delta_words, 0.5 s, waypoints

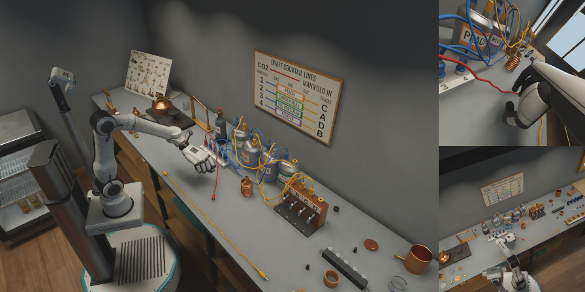R -142 1169 1276, 22 97 -12, 79 -25 -56, 18, tips 25 39 154, 24 95 157, 9 62 106, -14 57 94, -30 55 85. Base. Camera 2029, -4 61 79, 100 6 0

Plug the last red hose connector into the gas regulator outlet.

R right 32 up 22 near 132 tipnear 18 ccw 20 tipleft 18 open 1t500500500i500500500m499501500r500500500l501501500 B500500500
